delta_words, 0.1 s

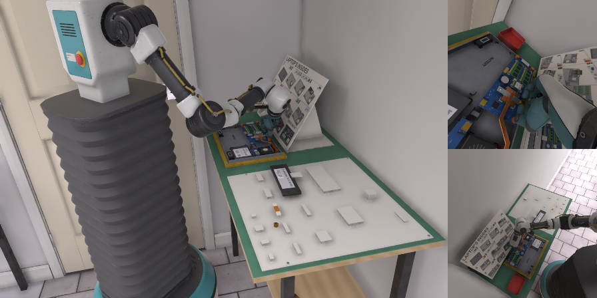R 129 623 1302, 0 100 3, -20 -3 98, 7, tips 17 31 106, 18 63 108, 6 43 74, -10 41 66, -21 39 59. Base. Camera 642, -3 46 89, 100 7 0

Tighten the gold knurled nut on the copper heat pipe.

R up 1 away 2 ccw 27 close 1t500501500i499500500m500500500r500500500l500500500 B500500500
